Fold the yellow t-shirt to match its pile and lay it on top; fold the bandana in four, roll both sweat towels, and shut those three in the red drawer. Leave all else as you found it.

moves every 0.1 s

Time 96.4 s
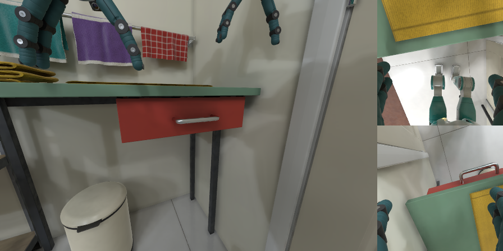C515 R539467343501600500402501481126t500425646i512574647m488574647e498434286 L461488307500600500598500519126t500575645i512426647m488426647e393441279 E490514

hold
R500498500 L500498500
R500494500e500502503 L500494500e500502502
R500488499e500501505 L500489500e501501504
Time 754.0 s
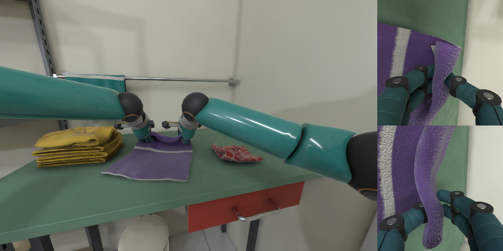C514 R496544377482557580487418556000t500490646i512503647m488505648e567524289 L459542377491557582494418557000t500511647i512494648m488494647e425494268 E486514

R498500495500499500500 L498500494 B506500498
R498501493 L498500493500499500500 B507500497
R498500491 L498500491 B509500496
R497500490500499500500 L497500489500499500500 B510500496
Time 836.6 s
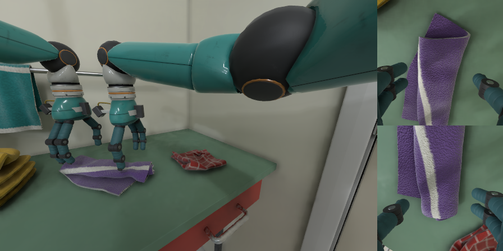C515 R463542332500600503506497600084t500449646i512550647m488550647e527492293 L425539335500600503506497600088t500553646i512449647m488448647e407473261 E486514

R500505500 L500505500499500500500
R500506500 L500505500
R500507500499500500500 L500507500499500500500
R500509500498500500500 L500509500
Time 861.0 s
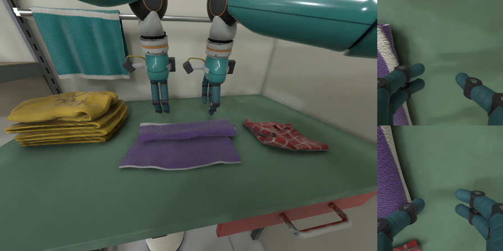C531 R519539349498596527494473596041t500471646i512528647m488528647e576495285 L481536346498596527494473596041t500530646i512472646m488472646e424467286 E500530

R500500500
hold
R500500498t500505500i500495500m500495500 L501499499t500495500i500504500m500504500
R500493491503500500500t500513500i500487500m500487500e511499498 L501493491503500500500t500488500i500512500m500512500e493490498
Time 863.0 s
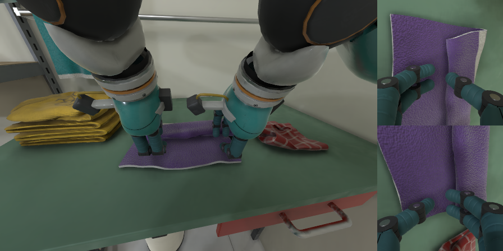C531 R522546310496586550494450586015t500484645i512515647m488515647e596511271 L484543307497586550494450586014t500516646i512485646m488485646e416468283 E500530

R500505500
L500501500
hold
L500500500
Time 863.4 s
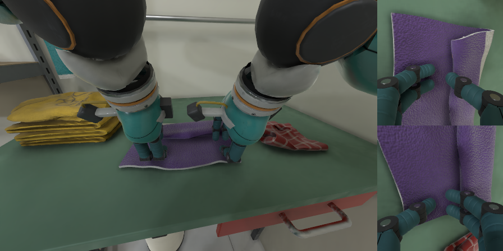C531 R522547309496586550494450586013t500486645i512515647m488515647e596511271 L484544307497587550494450586014t500516646i512485646m488485646e416469283 E500530

Rt500497501
R500501502496500499500t500487501i500508500m500508500 L500499502496499500500t500509500i500491500m500491500
R500501504490500499500t500476501i500516500m500516500 L500499504490500500500t500517500i500483500m500483500
R500501504487500499500t500464500i500522500m500522500 L500499505487500500500t500523500i500477501m500477501
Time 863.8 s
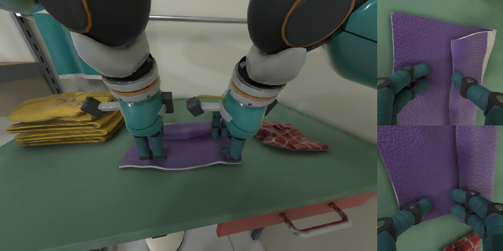C531 R522546311497591542494458590032t500477644i512526647m488526647e595510272 L484544308497591541494458591037t500528646i512474647m488474647e416468283 E500530

R500502503487500499500t500455498i500526500m500526500 L500500504488500499500t500526500i500474500m500474500
R500504502489500499500t500450494i500528499m500528499 L500500504490500499500t500527500i500472500m500472500
R500506502491500499500t500444490i500526500m500526500 L499501503492500500500t500527500i500465498m500465498
R501508501492500499500t500447486i500523499m500523499 L499502503493500500500t500519500i500467497m500468497
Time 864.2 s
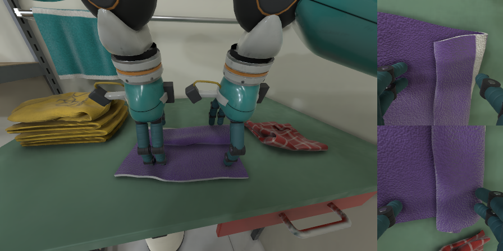C531 R522545312498596527494472596110t500431641i512558647m488559647e592508275 L484543309498596528493472596102t500561647i512443647m488442647e415467283 E500530

R501510501494500499500t500463488 L499504503494500500500t500511499i500468494m500469494
R500508502496500499500t500486494 L499505502495500500500t500507499i500476493m500477493
R500505502498499500500t500501502 L500503502496500500500t500505499
R500503502499499500500t500507505m500501500e501496501 L500501502497500500500i500495498m500496499
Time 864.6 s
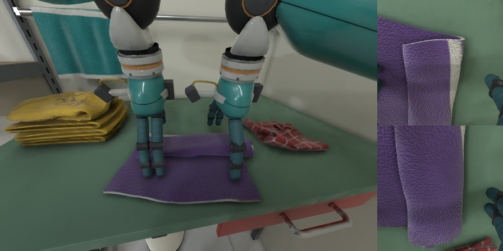C531 R522547312498598518493482598126t500408634i512568646m488569646e590507276 L484544310499598519493481598126t500571645i512415641m488415641e415467283 E500530

R501502503499500500500t500511507e501492503 L500500502498501500500t500499500i500501501m500505502
R501502504499500500500t500515509e502490503 L499500503498500500500t500499500i500509504m500513505
R501502504499500500500t500516509e501491503 L499501504497500500500i500514505m500514505
R500502504499500499500t500518508e500493503 L500501504497500500500i500513504
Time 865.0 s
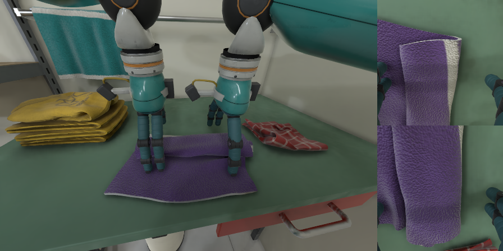C531 R522547313499599513493487599126t500418641i512569646m488569646e590503278 L484544311499599515493485599126t500570645i512426645m488428646e415467283 E500530

R500503504499500500500t500517507 L500501503498500500500
R500503504500500500500t500516506 L500501502498500500500m500502501
R500503504500500500500t500515505 L500500503498500499500
R500504503500500500500t500513504 L500501503498500499500m500501500
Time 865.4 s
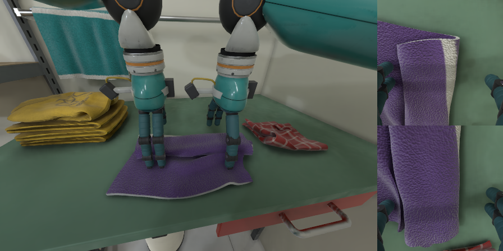C531 R522547314499600510493490599122t500430646i512569646m488569646e589502279 L484545312500599512493488599123t500570645i512430646m488430647e416468283 E500530

R500504504500500500500 L499501503498500500500
R501504504t500509503 L500501502
R501504504501500500500 L500500503499500500500
Rt500507502 L500500503499500500500
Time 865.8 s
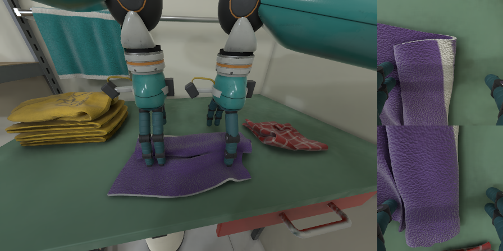C531 R522547315499600507493493600120t500432647i512569646m488569646e588502279 L484545313499600510493490599122t500570645i512431646m488431647e416468283 E500530

R500503503 L500500503499500500500
R500503504501500500500t500506501
R500504504t500505501 L500500502499500500500
R500503504t500504501 L500501503
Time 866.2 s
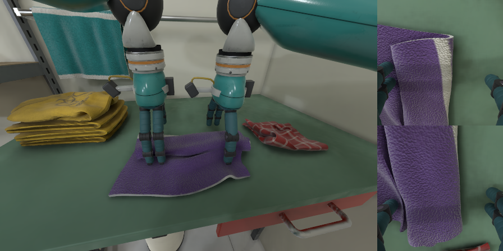C531 R522547316499600507493493600119t500433646i512569646m488569646e588501280 L484545314499600508493492599122t500570645i512431646m488431647e416468284 E500530

Rt500503501 L500501503
R500503503501500500500t500503501 L500500502
R500503503t500502501 L500500502499500500500
R500503503 L500500503
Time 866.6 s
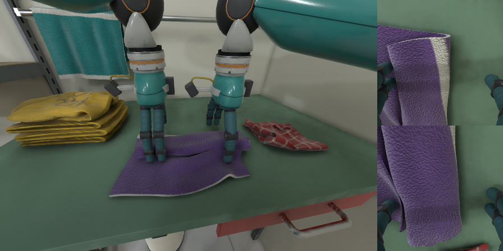C531 R522547317500600506493494600120t500431646i512569646m488569646e587501280 L484545315499600507493493599122t500570645i512431646m488431647e417468284 E500530

R499502503t500502500
R499502503501500500500 L500500502
R500502503 L500500503
R500502503t500502501 L500500503
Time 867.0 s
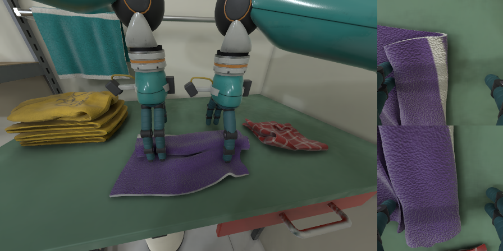C531 R521547318500600506493494600121t500431645i512569646m488569646e586501280 L484545316499600507493493599122t500570645i512431646m488431647e417469284 E500530

R500502504501500500500 L500501502499500500500
L500501502
R500501503 L499501503
R500501503
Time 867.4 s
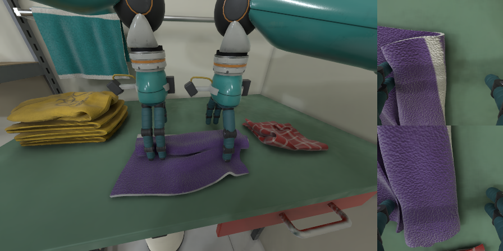C531 R521547319500600506493494600122t500429645i512569646m488569646e586501280 L484545316500600506493494600122t500570645i512431646m488431647e418469284 E500530

L500500501
L500500501
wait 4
R500496501t500507501i500495500m500495500 L500495500t500496500i500505500m500504500
R500490500t500513500i500488500m500488500 L500488499t500488500i500513500m500512500
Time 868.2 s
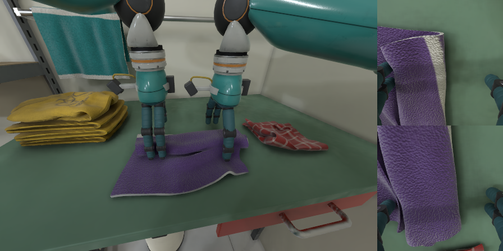C531 R521547319500600506493494600119t500431646i512567647m488568647e586500281 L484544317499600506493494600120t500569645i512432646m488432647e418468284 E500530

R500483500i500488500m500488500e504486504 L500483499501500500500i500512500m500512500
R500480499t500507499i500488500m500488500e505479506 L500482499t500491500i500512500m500511500
R500480498t500504500i500488500m500488500e504480505 L500480499t500495500i500512500m500512500
R501482498t500505500i500488500m500488500e504482504 L500481499t500495500i500512500m500512500
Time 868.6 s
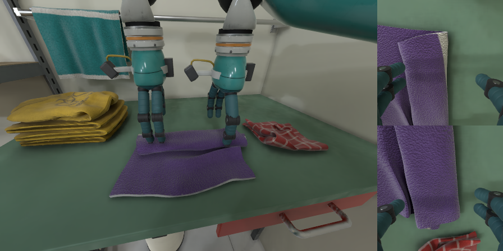C531 R521539319500600507494493600091t500443646i512551647m488552647e587493283 L483536316499600507493493599092t500556646i512448646m488447647e417464283 E500530

R500488497t500506500i500488500m500488500e504486503 L501488496t500495500i500512500m500512500
R500496494t500508500i500488500m500488500e504491501 L500496494t500493500i500512500m500512500
R501500493t500509500i500488500m500488500 L500500493t500491500i500512500m500512500
R501499493t500509500i500488500m500488500 L500499494t500491500i500512500m500512500
